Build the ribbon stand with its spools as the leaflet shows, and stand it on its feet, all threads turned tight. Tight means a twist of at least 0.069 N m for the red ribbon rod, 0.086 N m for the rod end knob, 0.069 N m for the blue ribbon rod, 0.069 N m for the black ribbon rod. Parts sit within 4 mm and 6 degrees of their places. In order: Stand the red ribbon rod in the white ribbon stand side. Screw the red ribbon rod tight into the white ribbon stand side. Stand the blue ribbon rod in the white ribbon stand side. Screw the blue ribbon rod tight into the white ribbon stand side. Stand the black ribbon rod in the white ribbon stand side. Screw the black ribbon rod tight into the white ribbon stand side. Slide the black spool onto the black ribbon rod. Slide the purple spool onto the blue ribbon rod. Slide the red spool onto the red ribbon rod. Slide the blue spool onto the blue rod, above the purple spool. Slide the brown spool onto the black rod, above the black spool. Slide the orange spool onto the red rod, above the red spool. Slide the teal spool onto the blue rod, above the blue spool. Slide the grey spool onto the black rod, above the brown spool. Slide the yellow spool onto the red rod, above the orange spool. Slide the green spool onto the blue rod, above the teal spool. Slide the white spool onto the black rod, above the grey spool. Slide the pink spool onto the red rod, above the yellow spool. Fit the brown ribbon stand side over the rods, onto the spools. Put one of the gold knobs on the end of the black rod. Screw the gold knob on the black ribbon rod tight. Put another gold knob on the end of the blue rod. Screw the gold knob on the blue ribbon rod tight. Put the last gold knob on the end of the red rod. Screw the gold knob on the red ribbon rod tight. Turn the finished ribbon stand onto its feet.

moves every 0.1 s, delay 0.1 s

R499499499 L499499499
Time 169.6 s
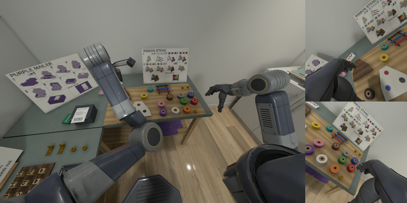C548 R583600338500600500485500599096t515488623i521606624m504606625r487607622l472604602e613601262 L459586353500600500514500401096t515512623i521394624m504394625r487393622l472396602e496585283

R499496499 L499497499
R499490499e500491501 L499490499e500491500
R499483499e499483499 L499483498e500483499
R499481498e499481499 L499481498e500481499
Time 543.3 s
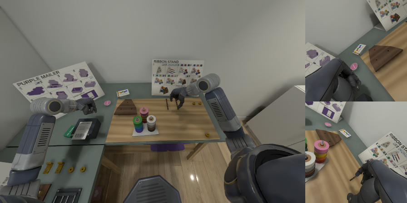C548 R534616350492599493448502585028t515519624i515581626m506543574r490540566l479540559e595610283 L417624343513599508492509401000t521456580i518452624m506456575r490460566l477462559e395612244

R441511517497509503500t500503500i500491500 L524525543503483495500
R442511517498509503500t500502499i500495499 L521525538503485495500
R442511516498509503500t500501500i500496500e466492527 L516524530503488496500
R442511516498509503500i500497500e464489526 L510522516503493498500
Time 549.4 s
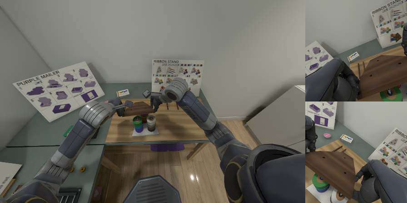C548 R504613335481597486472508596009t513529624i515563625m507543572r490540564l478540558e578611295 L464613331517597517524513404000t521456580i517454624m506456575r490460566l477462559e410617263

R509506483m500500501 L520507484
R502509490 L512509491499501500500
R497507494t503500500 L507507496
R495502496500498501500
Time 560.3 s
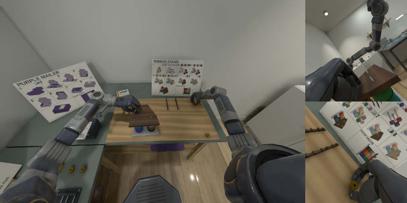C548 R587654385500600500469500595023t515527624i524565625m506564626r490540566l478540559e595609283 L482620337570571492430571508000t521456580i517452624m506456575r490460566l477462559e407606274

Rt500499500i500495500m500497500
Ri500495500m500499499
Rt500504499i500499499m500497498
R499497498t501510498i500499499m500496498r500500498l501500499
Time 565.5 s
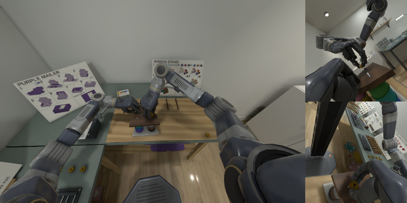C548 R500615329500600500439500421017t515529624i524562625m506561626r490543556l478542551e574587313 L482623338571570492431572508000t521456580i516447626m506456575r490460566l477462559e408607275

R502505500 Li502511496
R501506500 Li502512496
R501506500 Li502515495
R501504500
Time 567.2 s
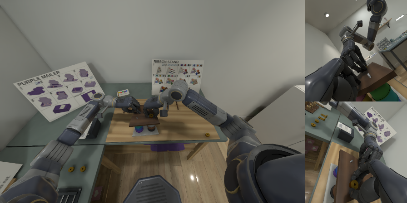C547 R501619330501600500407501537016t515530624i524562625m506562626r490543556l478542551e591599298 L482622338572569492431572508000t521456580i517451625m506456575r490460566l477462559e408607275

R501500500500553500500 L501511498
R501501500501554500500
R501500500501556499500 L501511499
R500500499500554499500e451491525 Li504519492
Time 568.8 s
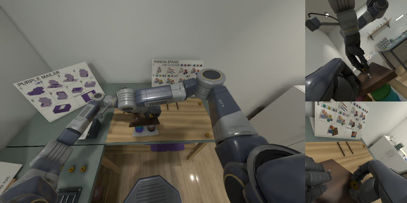C548 R501619330500600501582500557017t515529624i524561625m506561625r490543556l478542551e553559321 L482622338571570492431572508000t521456580i517452624m506456575r490460566l477462559e408607275

Li503517492
hold
hold
Li503517492
hold
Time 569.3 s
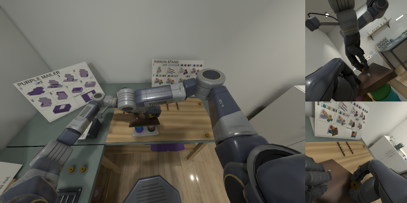C548 R501619330500600501582500557017t515529624i524561625m506561625r490543556l478542551e553559321 L482622338571570492431572508000t521456580i517451625m506456575r490460566l477462559e408607275

Li503518492
hold
R500500500t501511497i499496499m500495499
Rt501505499i499498500m500498500
R501500500500499500500t500499500i500501500m500501500e501494500
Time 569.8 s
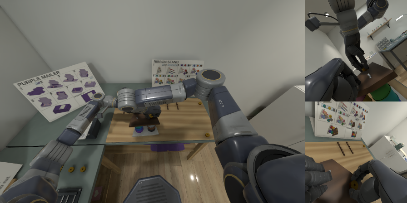C548 R500619330500600501582500557017t515529624i524561625m506561626r490543556l478542551e553559322 L482622338571570492431572508000t521456580i517452624m506456575r490460566l477462559e408607275

R501500500499498500500t500498500i500502500m500502500e499489499 Li503516493
R501500500499498500500t500497500i500503500m500503500e499488499
R500500500500483500500t500497500i500504500m500504500e507481498
R500499500500461500500t500495500i500506500m500508499r500499502l500499501 Li503515493
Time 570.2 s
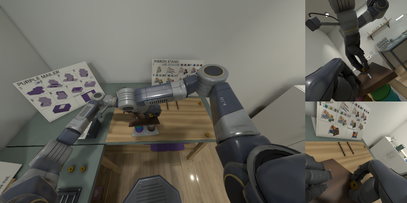C548 R501619330500600500579500561023t515526624i524564625m506563626r490543556l478542551e553555321 L482622338571570492431572508000t521456580i517453624m506456575r490460566l477462559e408607275

R501500499500448500500t500498500i500505500r500500504l501498505e538481494
R501500500500444500500r500499504l500499504
R500500500500444500500m500501500r500498506l500499503e554486485 Li504517492
R500500499500444500500i500501500r500498505l501498503
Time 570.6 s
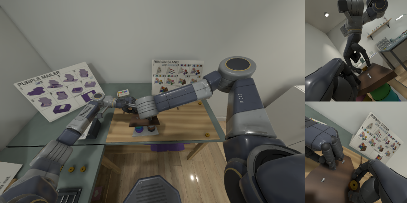C548 R501619330500600500524500597032t515523624i524569625m506570625r490542560l479540555e568547319 L482622338571570492431572508000t521456580i517451625m506456575r490460566l477462559e408607275

R500499499500448501500r500499504l501498503e554493476
R500499500500454501500 Li504518492
R500500500499458501500r500500502l500500501 Li504518491
R500500501499463501500l500500501e526505484 L500511499i504518492
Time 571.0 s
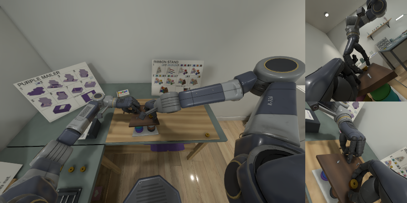C548 R501619330501600500441501581032t515523624i524570625m506570625r490540565l479538558e589543309 L482622338571570492431572508000t521456580i517452625m506456575r490460566l477462559e408607275

R500499502500467501500 Li504517492
R499499501500469501500l500501501e512511494
R499499501500470501500
R499500501500469501500e509540500
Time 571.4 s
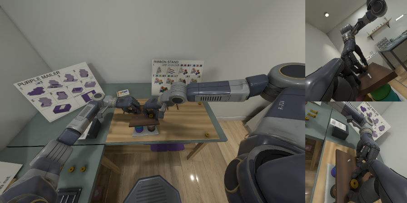C548 R501619330501600500412501548032t515523624i524570625m506570625r490540566l479538559e597545304 L482622338571570492431572508000t521456580i517452625m506456575r490460566l477462559e408607275

R499500501500468500500e504557502
R500500500500468500500e495560504
R500501500500462500500e483552508
R500501500500453499500
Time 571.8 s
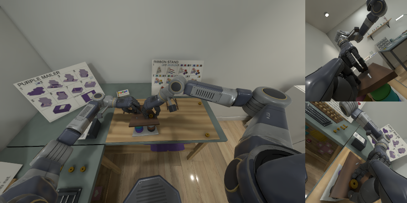C548 R501619330500600500400500495032t515523624i524570625m506570625r490540566l478539559e599566305 L482622338571570492431572508000t521456580i517452625m506456575r490460566l477462559e408607275

R499501500500446499500
R498500500500444500500e455496525
R499499500500458500500
R500499500501481499500
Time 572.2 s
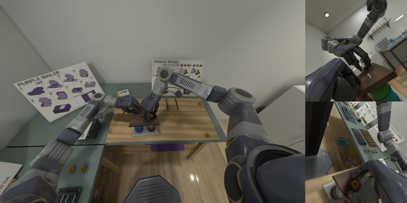C548 R501619330500600499427499432032t515523624i524570625m506570625r490540566l478539559e583574313 L482622338571570492431572508000t521456580i517452625m506456575r490460566l477462559e408607275

L501511498
hold
hold
hold
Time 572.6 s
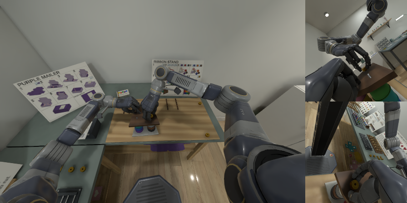C548 R501619330500600500439500421032t515523624i524570625m506570625r490540566l478539559e579573315 L482622338571570492431572508000t521456580i517452625m506456575r490460566l477462559e408607275

hold
R499501501 Li504518492
R499501501
hold
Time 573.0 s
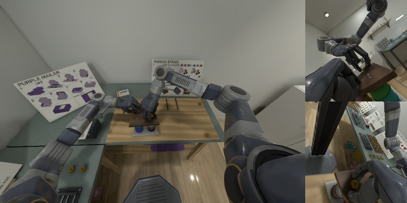C548 R501619330500600500439500421032t515523624i524570625m506570625r490540566l478539559e579573316 L482622338571570492431572508000t521456580i517452625m506456575r490460566l477462559e408607275

hold
Rt500505500i500495500m500495500 Li503516493
R499500500500501501500
Rt500505500i500495500m500495500
R500500500500501500500t500505500i500495500m500495500
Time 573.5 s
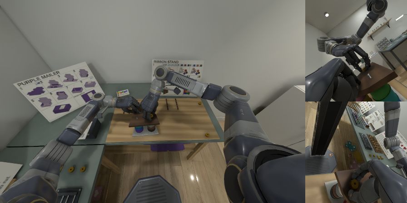C548 R500619330500600500438500421025t515527624i524567625m506567625r490540566l478539559e579573315 L482622338571570492431572508000t521456580i517453624m506456575r490460566l477462559e408607275

Rt500504500i500495500m500495500 Li503515493
R500500500500501500500t500504500i500499500m500500499
Rt500503499i499498499m500498499
R501500500500505500500t501508497i499496498m500496498r500500498l501500498 Li503517492
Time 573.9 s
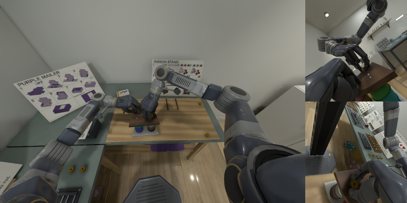C548 R500619330500600500438500422019t515530625i524563626m506564626r490540566l478539559e579573315 L482622338571570492431572508000t521456580i517452625m506456575r490460566l477462559e408607275

R501500500500523500500t501510497i499494498m500494498r500500497
R500500500500542500500t501508498i499495499l501500497e534503483
R500500500500551500500r500500497 Li503518492
R500500500500552500500t501510497i499494498m499494498r500500497l501500498e536490479
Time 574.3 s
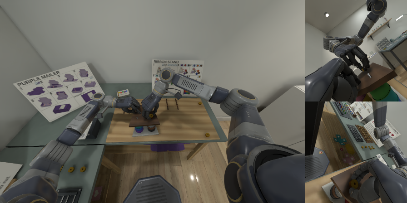C548 R500619330500600500415500447018t515531624i524563625m507564625r490540564l479539557e588574311 L482622338571570492431572508000t521456580i518451625m506456575r490460566l477462559e408607275

R500500500500546501500t501511497r500500497l500500498e528477484
R500500500500540501500r500500497l500500498
R500499500500537500500l500500498
R499499500500536500500r500501497l500501498e501468500
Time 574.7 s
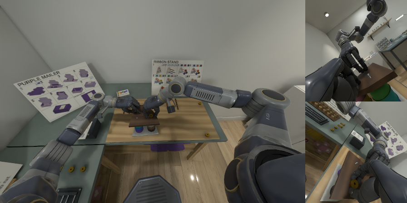C547 R500619330500600500400500508017t515531624i524563625m506563625r490540561l479539555e600566304 L482622338571570492431572508000t521456580i517452625m506456575r490460566l477462559e408607275

R499500500500535500500
R500500500500534500500
R500500500500537500500r500501498l500501499
R499500501500541500500
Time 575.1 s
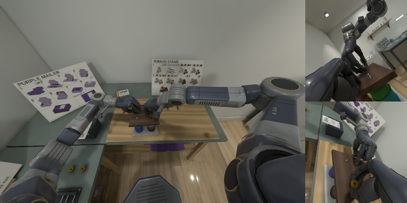C547 R501619330500600500422500563017t515531624i524563625m506562625r490541558l479540552e599556305 L482622338571570492431572508000t521456580i517452625m506456575r490460566l477462559e408606275

R499500501500545500500e464503523
R499500501500550500500r499501499l500501499
R499500501501555500500e442508526
R500500501500557499500e439504522
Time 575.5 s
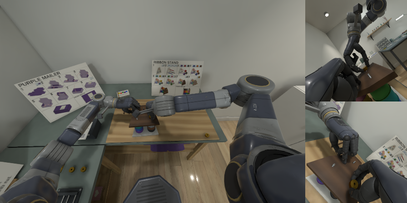C547 R500620330500600499469501595017t515531624i524563625m506562625r490542556l478541552e584560314 L482623338571570492431572508000t521456580i517453624m506456575r490460566l477462559e408607275

R500500501500557499500e438482514
R500500501500557499500e442463507
R500499501499554499500e448458499
R500499501499536499500e469472497
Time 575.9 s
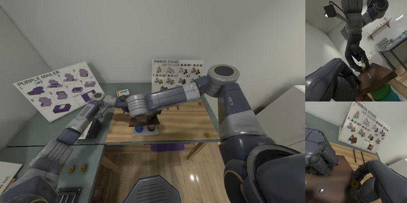C548 R500619330499600500560500580017t514530624i524562625m506562625r490542556l478542551e559552321 L482622338571570492431572508000t521456580i517452625m506456575r490460566l477462559e408606275

R501499501500514499500
hold
Rt503512496r500501500
R500500500500500500500
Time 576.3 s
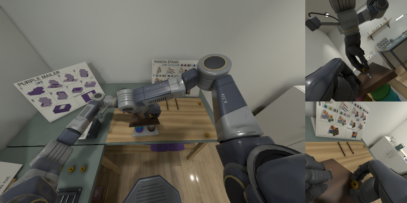C548 R500619330500600501582500558017t514531624i524562625m506562625r490542556l478542551e551546320 L482622338571570492431572508000t521456580i517452625m506456575r490460566l477462559e408607275

Li503516492
hold
hold
R500500500500500500500 Li503516492
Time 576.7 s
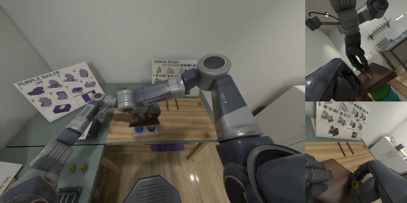C548 R500619330500600501582499558016t514531624i524562625m506562625r490543556l478542551e550546320 L482622338571570492431572508000t521456580i517452625m506456575r490460566l477462559e408607275

Li503515493
Rt504512497
L501510499i503514494
Li503515494
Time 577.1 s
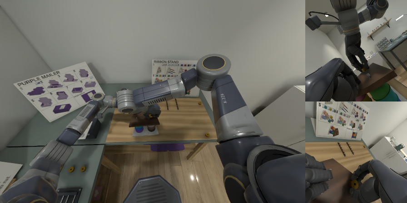C548 R500619330500600502582499558016t514531624i524562625m506562625r490543556l478542551e550546320 L482622338571570492431572508000t521456580i517451625m506456575r490460566l477462559e408607275

R501500501t502506498i499497499m500498499
R501499502499500500500t499500500i500499500m500499500e501495499 Li504517492
Rt500499500i500502500m500502500e499491498 Li504519491
R501500501499499500500t500498500i500503500m500503500e499491498 L502511499
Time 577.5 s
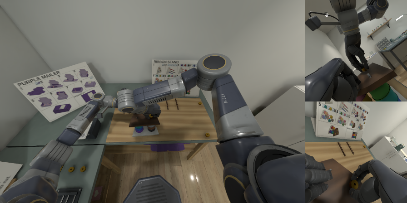C547 R500619330500600501582499558018t514530624i524562625m505562625r490543556l478542551e550545320 L482622338571570492431572508000t521456580i517451625m506456575r490460566l477462559e408607275

R501500500499487500500t501498500i500505500m500505500e505488497 Li504519491
R501501500499465500500t501497500i500504500m500504500 Li504519491
R501500500500450500500
R501500499500445501500t500498499
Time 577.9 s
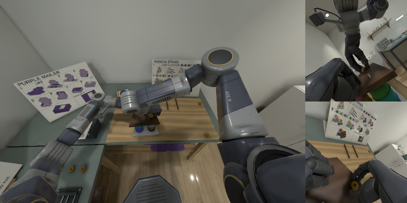C548 R500619330500600500572500570025t514527624i524566625m505566625r490543556l478542551e554540319 L482622338571569492431572508000t521456580i517451625m506456575r490460566l477462559e408607275

R501500499500444501500e553490488
R500500499500443500500t500499500i500501500m500502500r500498503l501498502
R500500499500448500500i500502501r500499503l500499503e556503481
R500499500500456501500r500498507l501498506e550516482
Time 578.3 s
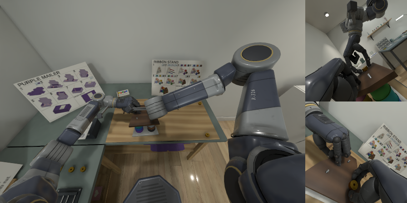C548 R500620330500600500497500600028t514524623i524568625m505568625r490543556l478542551e575536314 L482622338571570492431572508000t521456580i517453624m506456575r490460566l477462559e408607275

R500499500500462501500m501501500r500500504l500499504e541518484
R499500500499466501500r500500503e531516487
R499500500499469501500r500500502l500500502 L500511498
R499500501500470501500r500500502
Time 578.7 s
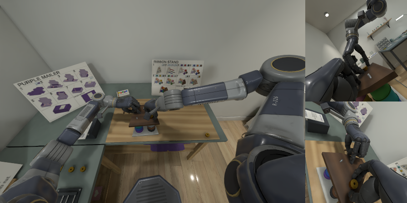C547 R500620330501600500432501573031t514524624i524570626m506570625r490541562l478540557e592542307 L482622338571570492431572508000t521456580i517453624m506456575r490460566l477462559e408607275

R500500501501471500500r500500502
R500500501501471500500r500500502l501500501e511526498 Li504518492
R499499500500468501500l501500501e513554500
R500500500499466501500r500499501e505568502
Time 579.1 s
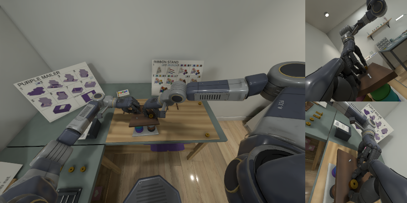C547 R500619330501600500407500537031t514524624i524570626m506570625r490541565l478540558e598547304 L482622338571570492431572508000t521456580i517452625m506456575r490460566l477462559e408607275

R500500500500465500500e492564505 Li503516493
R500501499501458499500e478546511 Li504517492
R499501499501450499500 L500511498i503516493
R499500500500445499500
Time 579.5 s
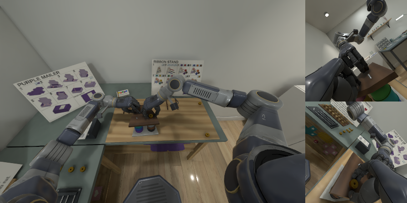C548 R500619330500600500402500482031t514524624i524570626m506570625r490540566l479539559e595572307 L482622338571570492431572508000t521456580i517454624m506456575r490460566l477462559e407607275

R499500500500446500500e453497525
R498500500500465500500
R499500500500487499500
hold
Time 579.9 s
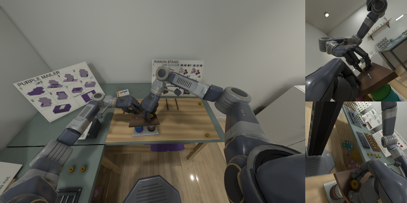C548 R500619330499600499437499422031t514524624i524570626m506570625r490540566l479539559e580574315 L482622338571570492431572508000t521456580i517453624m506456575r490460566l477462559e408607275

hold
Rt501502501i500496500m500497501
R500500500501501500500t501504501i500494500m500496501 L500511499
Rt501504500i500494500m500495500
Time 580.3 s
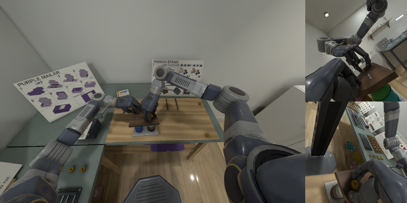C548 R500619330500600499439499421030t514524624i524569626m506570625r490540566l479539559e579573315 L482622338571570492431572508000t521456580i517454624m506456575r490460566l477462559e408607275

R500500500500501500500t500506500i499494500m500494500
Rt500506500i499494500m500494500
R500500500500501500500i500498500m500494500
Rt500503499i500497499m500498499 Li503515493
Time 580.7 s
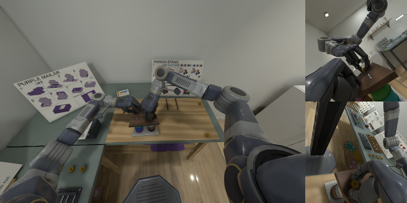C548 R500619330500600500438500422019t515529625i524563626m506564626r490540566l479539559e579574315 L482622338571570492431572508000t521456580i517454624m506456575r490460566l477462559e408607275

R500500501500505499500t501508497i499495498m500496497r500500498l500500499
R500500501500523499500t501513495i498492497m499494496r500500497l500500497e520501491 Li503513494
R500500500501543500500e537501482
R501500500501551501500t501512497r500500497
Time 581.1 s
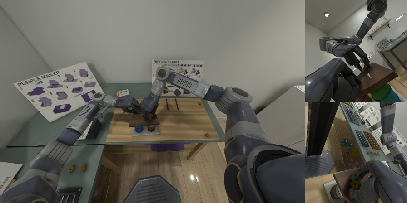C548 R501619330501600500426501432018t515530624i524562626m507563625r490540564l479540558e583574314 L482622338571570492431572508000t521456580i517452625m506456575r490460566l477462559e408607275

R500499501500552501500t501511497r500500497l501501498e536490479
R500499501500547501500l501501498e528476484
R500499501501541501500r500500497l501501498
R500499501501537501500l500500498
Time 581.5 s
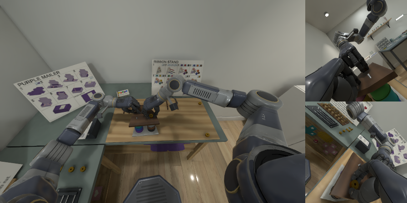C547 R500619330501600500400501500017t515531624i524562626m506563625r490540561l479540555e598569305 L482622338571570492431572508000t521456580i517452625m506456575r490460566l477462559e408607275

R500500501500537500500m500494498r500501497l500500498e503489498 Le502502501
R500500501500537500500e497499503 L501511499e502502500
R500500501500538500500t500511497i499492498r500501498l500501498 Li503515493e501501500
R500499501500541500500
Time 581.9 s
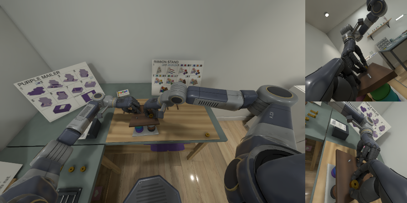C547 R500619330500600500416500554017t515531624i524562626m506563625r490541558l479541552e600564304 L482622338571570492431572508000t521456580i517452625m506456575r490460566l477462559e408607275

R500499501501543500500
R500500501501546500500r500501499 Li503516492
R501500501500552500500e450506526
R501500501500556500500e442502525
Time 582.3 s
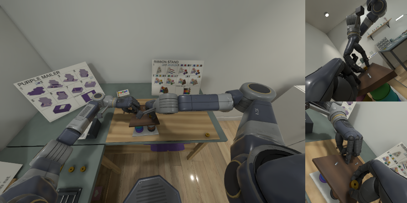C547 R500619330500600500465500594017t515530624i524561626m506563625r490541557l478541551e589566312 L482622338571570492431572508000t521456580i517451625m506456575r490460566l477462559e408606275

R501500501500556499500e437484520 L501511498i503517492
R501500500500556498500e440463514 Le502501499
R502500500500557498500e445455507
R502499500500550499500e457462500 Li504518492
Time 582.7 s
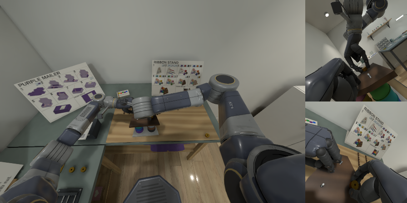C547 R500620330500600500547500588017t514529624i524560625m506562625r490542556l478541551e563560321 L482623338571570492431572508000t521456580i517451625m506456575r490460566l477462559e408607275

R501499500500529500500e477477498
Li504520491
R502499500 Li504518492
Li504518492
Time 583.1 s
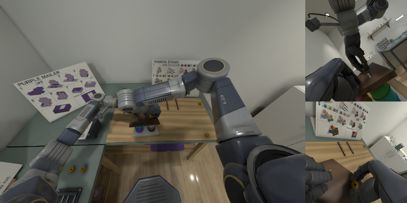C548 R500620330500600500582500557017t514530624i524560626m506562625r490542556l478541551e552549321 L482622338571570492431572508000t521456580i517451625m506456575r490460566l477462559e408607275

Rt501509498i499497499m500497499r500501500
Rt500502500i500499500m500499500r500501500e500495499
R501500500500499500500t500499500i500501500m500501500r500499500
Rt500498500i500502500m500503500r500499500
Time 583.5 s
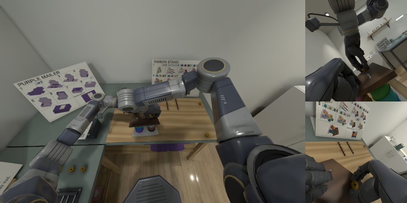C548 R500619330500600500582500557017t514529624i524560626m506563625r490542556l478541551e551548320 L482622338571570492431572508000t521456580i517452625m506456575r490460566l477462559e408607275

R501500499500492500500t500497500i500504500m500504500e503495499
R501500500500472500500t500495500i500507500m500506500r500500501l500500501
R500500500500453500500t501495500i500508500r500500503l500500503e529483495
R500500500500445500500t501498500m500503500r500499504l500499503
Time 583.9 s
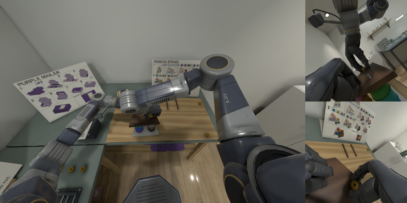C548 R500619330500600500575500566024t514526625i524564626m506566625r491542556l478541551e554545320 L482622338571570492431572508000t521456580i517452624m506456575r490460566l477462559e408606275

R501500500499444500500r500499507l501498505e550485488
R501500499499444500500l500499503
R500500499500446501500l500500503e555491479
R500499500500453501500r499500502l500500502e548498479
